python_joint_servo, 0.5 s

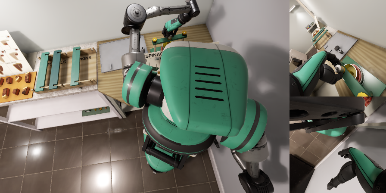R joints -39 37 -23 140 5 -112 3, 36 -255 785, -67 -58 -46, 40 23 -89, 96, tips 15 -12 123, 21 106 124, 4 106 125, -13 107 122, -28 104 102. L joints 117 30 -120 83 96 -109 154, 510 243 1039, 0 0 -100, 34 -94 0, 21, tips 15 -30 124, 24 -66 125, 6 -66 124, -10 -40 58, -21 -40 53. Torso joints 294. Base. Camera -212 14 1778, 33 24 -91, 43 -90 -8
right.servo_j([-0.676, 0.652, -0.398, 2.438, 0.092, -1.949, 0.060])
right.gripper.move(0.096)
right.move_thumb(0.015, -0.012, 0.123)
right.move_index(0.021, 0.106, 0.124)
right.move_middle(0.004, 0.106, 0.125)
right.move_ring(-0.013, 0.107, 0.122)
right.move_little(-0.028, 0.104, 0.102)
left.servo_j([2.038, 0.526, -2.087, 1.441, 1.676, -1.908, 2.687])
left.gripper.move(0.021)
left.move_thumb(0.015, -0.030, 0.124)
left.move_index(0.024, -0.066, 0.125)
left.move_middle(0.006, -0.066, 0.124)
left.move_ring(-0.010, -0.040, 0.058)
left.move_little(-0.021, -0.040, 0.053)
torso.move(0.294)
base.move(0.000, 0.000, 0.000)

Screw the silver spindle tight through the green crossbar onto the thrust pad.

right.servo_j([-0.673, 0.651, -0.401, 2.440, 0.090, -1.955, 0.061])
left.servo_j([2.162, 0.735, -2.144, 1.837, 1.329, -1.625, 2.143])
left.gripper.move(0.005)
left.move_thumb(0.017, -0.048, 0.118)
left.move_index(0.022, -0.057, 0.123)
left.move_middle(0.006, -0.058, 0.122)
left.move_ring(-0.010, -0.042, 0.056)
left.move_little(-0.021, -0.042, 0.051)
torso.move(0.293)
